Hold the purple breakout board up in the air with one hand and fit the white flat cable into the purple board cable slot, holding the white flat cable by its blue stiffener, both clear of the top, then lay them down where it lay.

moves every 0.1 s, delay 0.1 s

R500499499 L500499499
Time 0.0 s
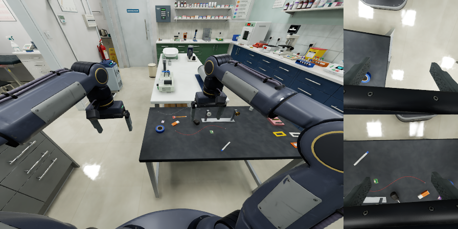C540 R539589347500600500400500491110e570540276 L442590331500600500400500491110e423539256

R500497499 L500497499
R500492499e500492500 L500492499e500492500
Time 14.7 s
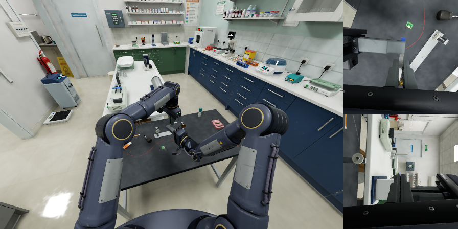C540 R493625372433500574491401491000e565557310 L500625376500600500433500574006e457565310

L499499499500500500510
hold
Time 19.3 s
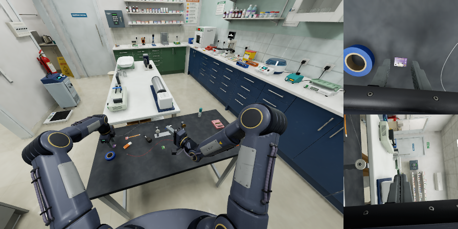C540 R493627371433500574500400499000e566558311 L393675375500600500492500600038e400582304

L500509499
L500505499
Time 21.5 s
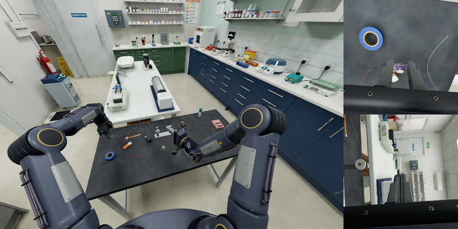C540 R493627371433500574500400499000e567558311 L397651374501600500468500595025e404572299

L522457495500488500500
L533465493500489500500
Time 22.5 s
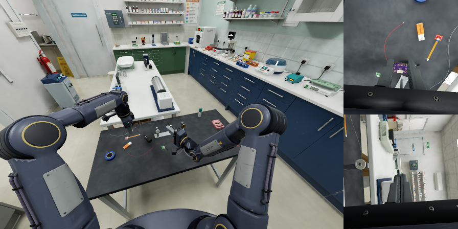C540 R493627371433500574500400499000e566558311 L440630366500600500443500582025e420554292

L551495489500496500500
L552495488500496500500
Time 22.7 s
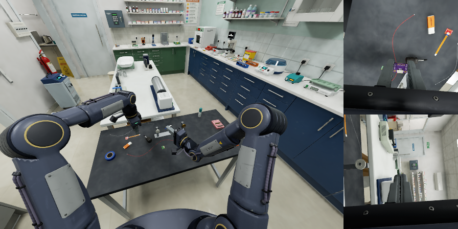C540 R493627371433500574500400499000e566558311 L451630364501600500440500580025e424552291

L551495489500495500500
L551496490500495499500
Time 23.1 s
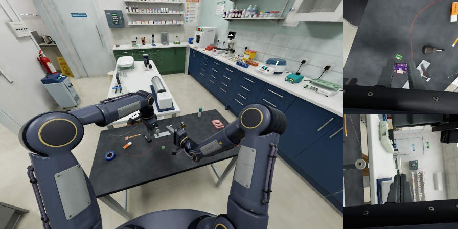C540 R493627371433500574500400499000e566558311 L473628360501600500434500575025e432551293

L530498504e515508513
L519499509e511509514
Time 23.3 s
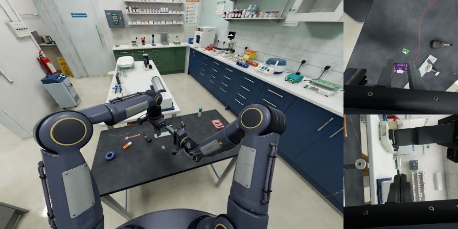C540 R493627371433500574500400499000e566558311 L481627360501600500433500574025e437551295

L510499508e507507510
L504499503501500500500
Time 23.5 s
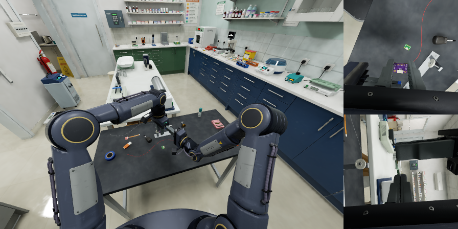C540 R493627371433500574500400499000e566558311 L485627362501600500433501574025e439553298

hold
hold
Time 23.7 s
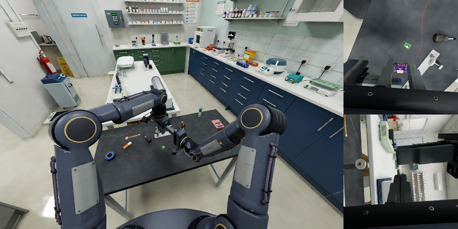C540 R493627371433500574500400499000e566558311 L485627362501600501433500574025e440554299

hold
R498499497
R497499495
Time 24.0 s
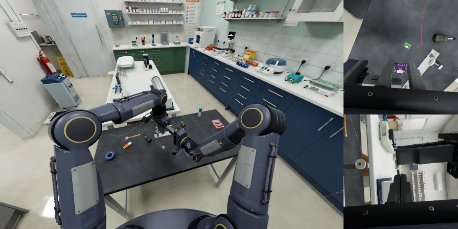C540 R493627371433500574500400499000e566558311 L485627362501600501433500574025e440554299

R496499494
R496499494
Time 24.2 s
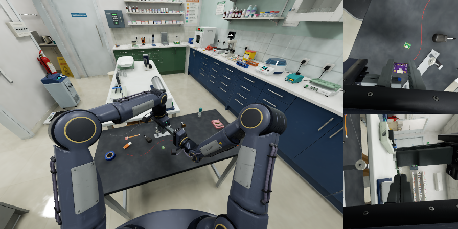C540 R493627371433500574500400499000e566558311 L485627362501600501433500574025e440554299

R496499496
R498499497
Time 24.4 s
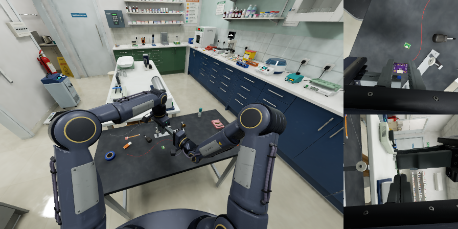C540 R492627370433500574500400499000e565558311 L485627363501600501433500574025e440554299

hold
hold
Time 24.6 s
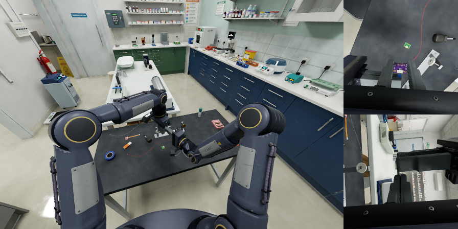C540 R491626369433500574500400499000e565558311 L485627363501600501433500574025e440554299

hold
R499499499
R498499499
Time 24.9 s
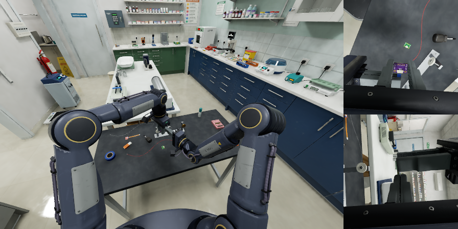C540 R491626369433500574500400499000e565558311 L485627363501600501433500574025e440554299

hold
R498500498
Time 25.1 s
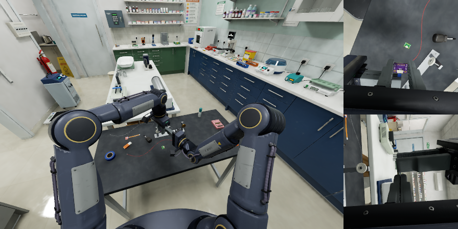C540 R491626369433500574500400499000e565558311 L485627363501600501433500574025e440554299

hold
R498499497
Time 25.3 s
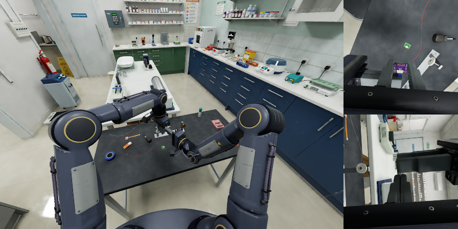C540 R491626369433500574500400499000e565558311 L485627362501600501433500574025e440554299

hold
hold
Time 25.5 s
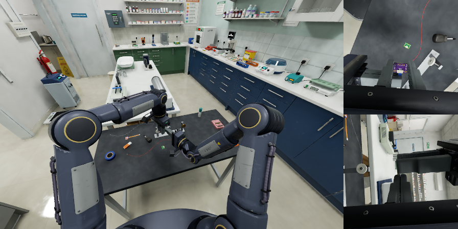C540 R490627369433500574500400499000e564558311 L485627362501600501433500574025e440554299

hold
R498499498
R497499497
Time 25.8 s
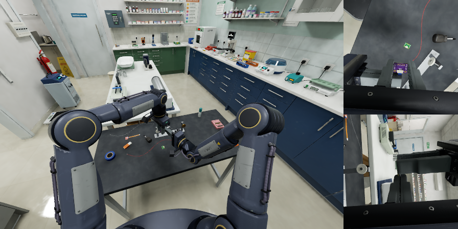C540 R490626369433500574500400499000e564558311 L485627362501600501433500574025e440554299

hold
R497499496
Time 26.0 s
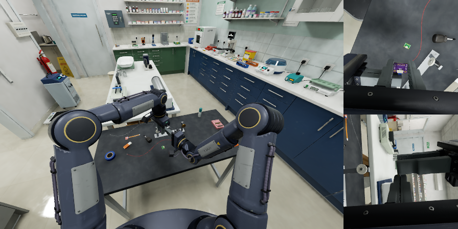C540 R490626368433500574500400499000e564558311 L485627362501600501433500574025e440554299

R497499496
R496499496
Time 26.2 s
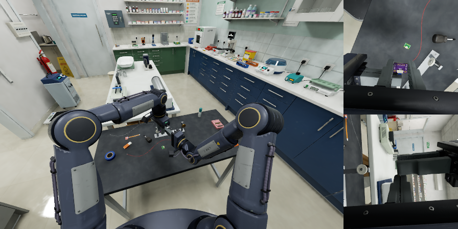C540 R490626368433500575500400499000e564558311 L485627362501600500433500574025e440554299

R496499496
R496499496
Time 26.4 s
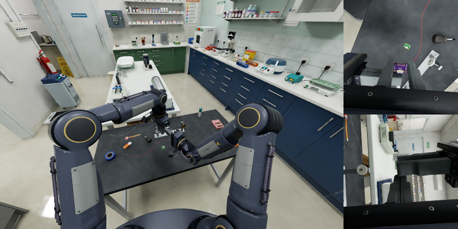C540 R489626368434500575500400499000e564558311 L485627362501600500433500574025e440554299

R496499496
hold
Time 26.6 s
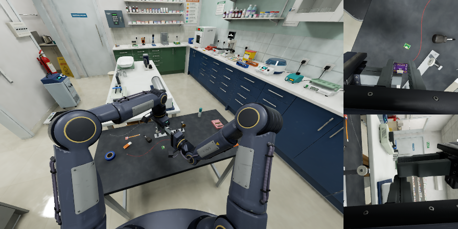C540 R489626368433500575500400499000e563558311 L485627362501600500433500574025e440554299

R497499496
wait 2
R499499498500499500500
R500499499
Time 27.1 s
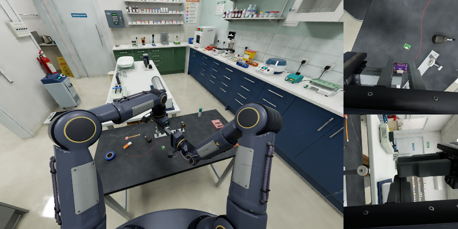C540 R489626368434500575500400499000e563558311 L485627362500600500433500574025e440554299

R501499500
R501499500
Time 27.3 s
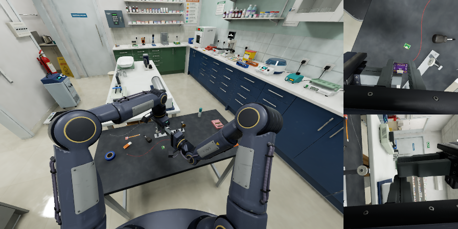C540 R489626368433500575500400500000e563558311 L485627362501600501433500574025e440554299

R501499500
hold
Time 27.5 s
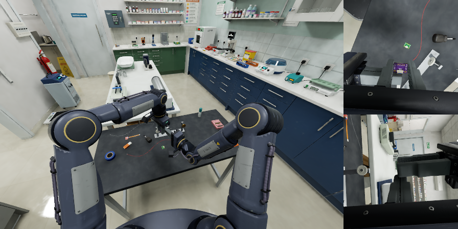C540 R489626368433500574500400500000e564558311 L485627363501600501433500574025e440554299

hold
hold
R500500499500500500516
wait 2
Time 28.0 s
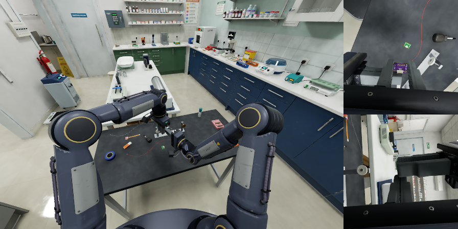C540 R490626368433500574500400500000e564558311 L485627363501600501433500574025e440554299

R499499499
R499499499
